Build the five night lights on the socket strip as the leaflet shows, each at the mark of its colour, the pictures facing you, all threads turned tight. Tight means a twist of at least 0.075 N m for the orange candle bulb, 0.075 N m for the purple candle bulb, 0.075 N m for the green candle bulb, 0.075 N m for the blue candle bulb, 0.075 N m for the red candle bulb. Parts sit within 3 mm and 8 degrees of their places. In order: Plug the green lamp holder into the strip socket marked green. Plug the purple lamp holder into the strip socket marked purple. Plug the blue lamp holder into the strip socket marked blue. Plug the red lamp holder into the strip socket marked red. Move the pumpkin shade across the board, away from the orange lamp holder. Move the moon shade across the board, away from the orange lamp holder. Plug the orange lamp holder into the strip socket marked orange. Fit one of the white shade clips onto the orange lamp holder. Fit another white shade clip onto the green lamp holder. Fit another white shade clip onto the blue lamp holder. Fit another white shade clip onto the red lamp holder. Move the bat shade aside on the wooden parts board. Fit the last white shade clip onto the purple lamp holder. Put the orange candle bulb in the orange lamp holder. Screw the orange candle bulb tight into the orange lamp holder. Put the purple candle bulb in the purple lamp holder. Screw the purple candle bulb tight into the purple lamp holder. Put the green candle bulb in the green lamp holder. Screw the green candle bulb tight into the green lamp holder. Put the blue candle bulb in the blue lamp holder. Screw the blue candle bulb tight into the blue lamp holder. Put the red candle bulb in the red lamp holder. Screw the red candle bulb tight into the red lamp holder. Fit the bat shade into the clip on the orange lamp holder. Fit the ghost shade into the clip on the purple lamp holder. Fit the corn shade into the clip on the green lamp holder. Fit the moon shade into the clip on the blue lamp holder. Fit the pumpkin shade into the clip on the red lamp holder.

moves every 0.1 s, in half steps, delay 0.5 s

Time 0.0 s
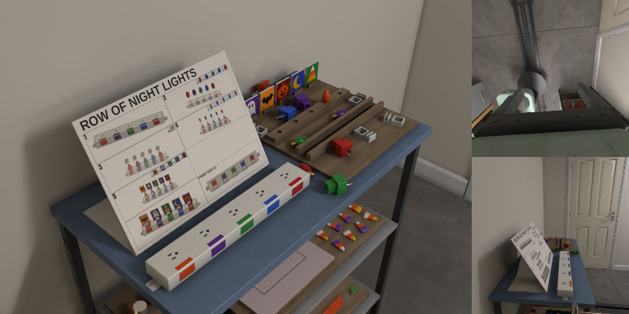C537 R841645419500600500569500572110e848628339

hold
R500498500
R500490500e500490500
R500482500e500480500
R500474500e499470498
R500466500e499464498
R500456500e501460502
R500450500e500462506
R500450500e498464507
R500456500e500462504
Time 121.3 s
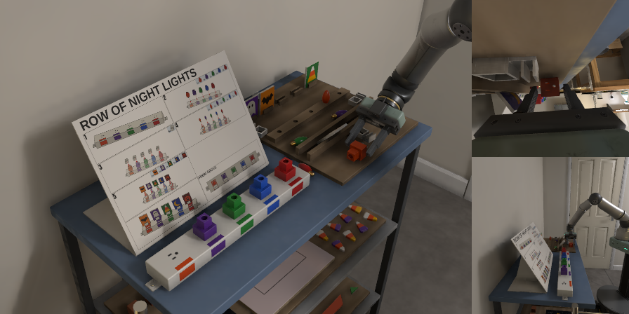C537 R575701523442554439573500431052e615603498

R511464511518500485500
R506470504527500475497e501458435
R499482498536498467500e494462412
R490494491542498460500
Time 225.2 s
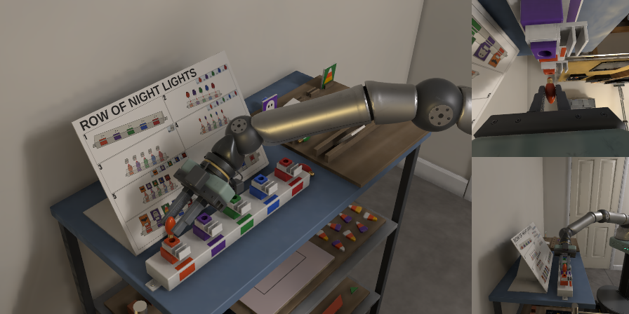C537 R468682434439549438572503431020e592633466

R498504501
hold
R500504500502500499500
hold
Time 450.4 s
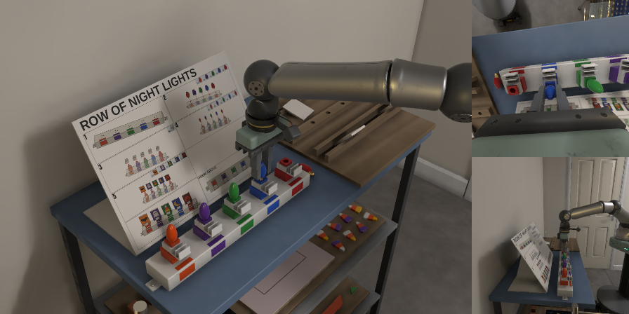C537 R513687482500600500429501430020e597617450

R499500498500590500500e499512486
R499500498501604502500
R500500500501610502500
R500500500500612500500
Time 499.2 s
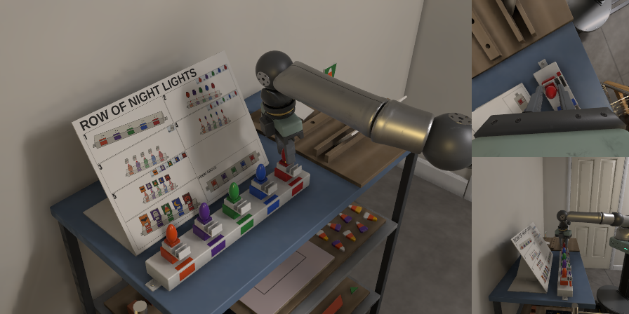C537 R529687497516598507538500408030e593636441

R498500501500406500500e515488460
R498500501500404500500
R498500501502404499500e514482469
R500498500502404499500
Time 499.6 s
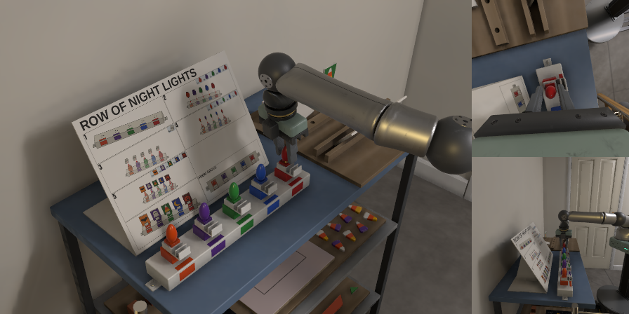C537 R529687497513599511566500425030e593636438

R499500498500404500500e514472482
R498500501500404500500
R497500499500404500500e509468501
R499498498500404500500
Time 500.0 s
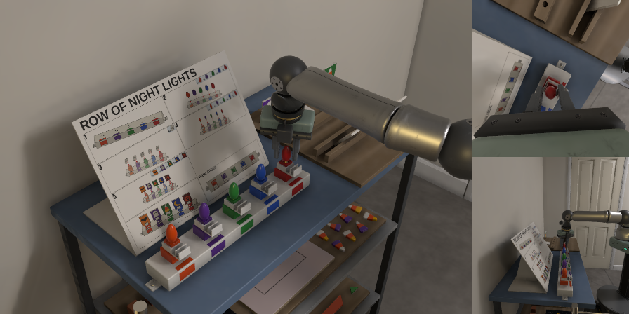C537 R528687498504599517598500478030e596632431

R499500498500404500500e507466517
R499500498502402499500
R499500498502404499500e501472530
R500498500500404500500
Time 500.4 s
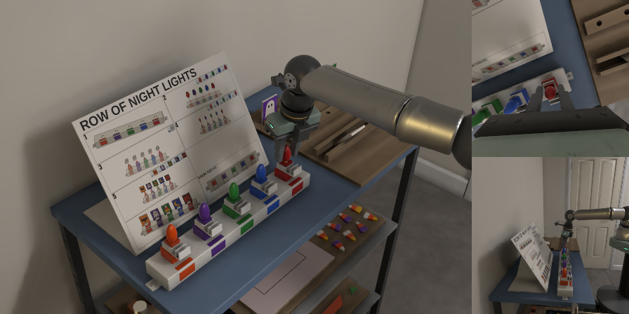C537 R528687498491598515587500549030e599626427

R499500498500404500500e498480539
R501500497500404500500
R501500497500404500500e494490541
R503498501500404500500
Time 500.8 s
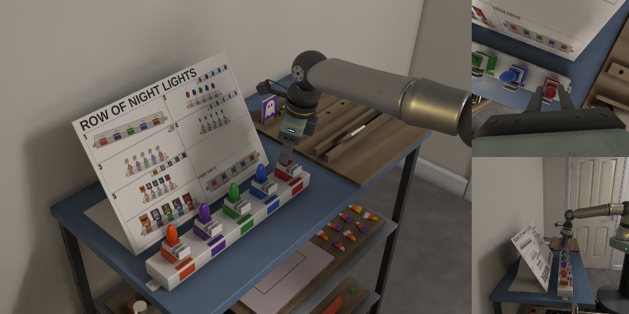C537 R528687497483598504522500598030e601619430

R502500499500404500500e493500542
R501500497500404500500
R502500499500404500500e492508535
R500498500500404500500
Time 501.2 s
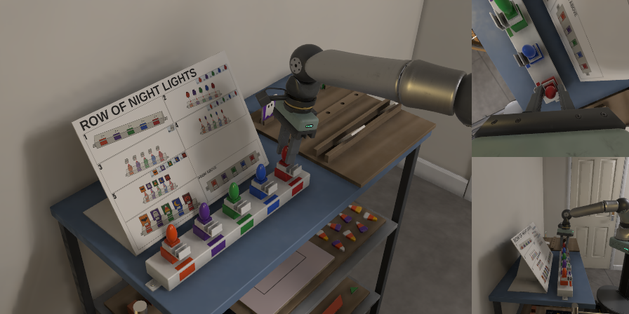C537 R528687497485598491450500587030e601614438

R500500500500406500500
R503500501500410500500e493512522
R503500501500416500500
R500502500500436500500
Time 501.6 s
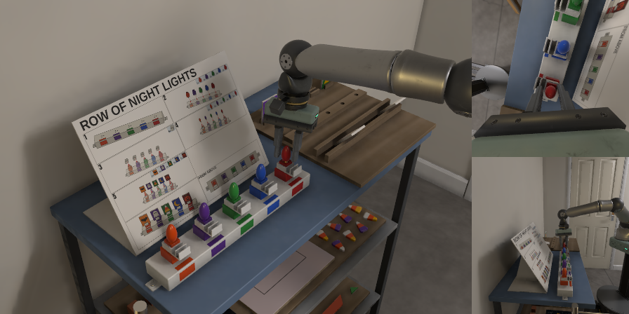C537 R528687496495599484405500531030e599613447

R500502500500458500486
R501500502500480500500
R500500500
hold
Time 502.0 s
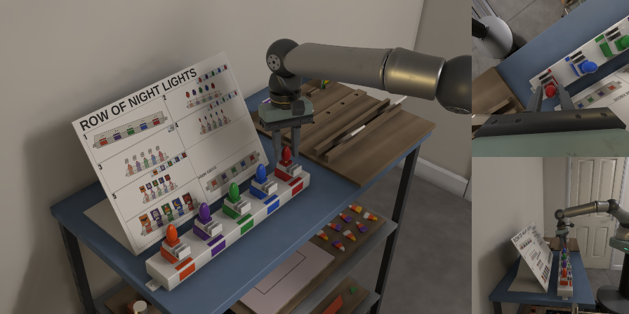C537 R528687497507599484408500461030e598615454

R500500500500500500500
R500500500500500500495
hold
hold
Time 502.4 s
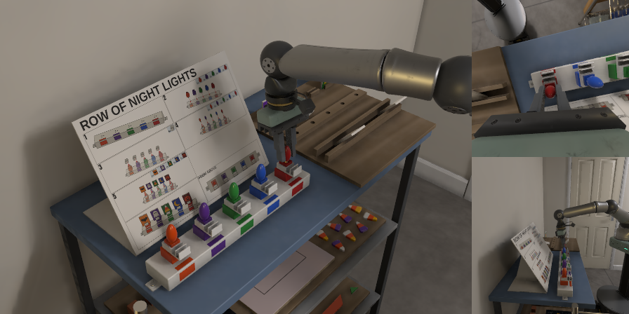C537 R528687497511598487422500438020e597616456

R500500500500512500500
R500500500500526500500e500500494
R500500500498546501500
R500500500500564500500
R498500501500572500500e504494483
R498500501500576500500
R498500501500578500500
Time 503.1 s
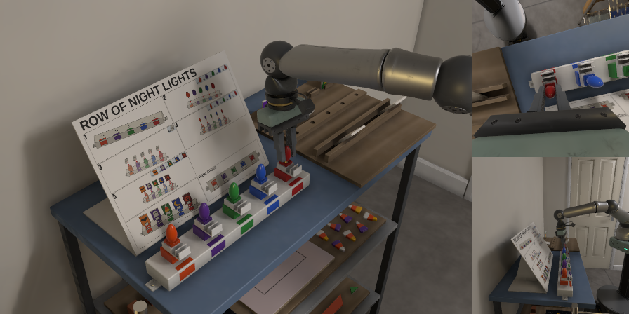C537 R528687497511598486420500441020e597616456

R498500501500578500500e506494470
R498500501500578500500
R498500501500578500500
R498500501500578500500e506500466
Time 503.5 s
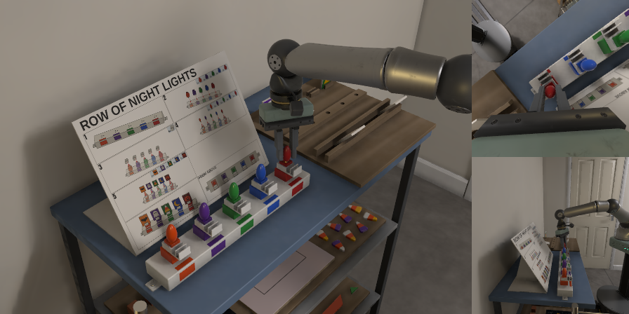C537 R528687497504598483403500474020e598615453

R498500501502578499500
R498500501502578499500
R499500503500578500500e504508466
R499500503500578500500
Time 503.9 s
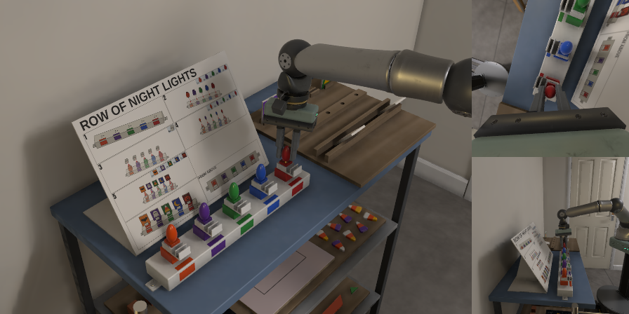C537 R528687497493598484408500540020e599613447

R499500503500578500500
R499500503500578500500e500520468
R499500503500578500500
R499500503503578501500
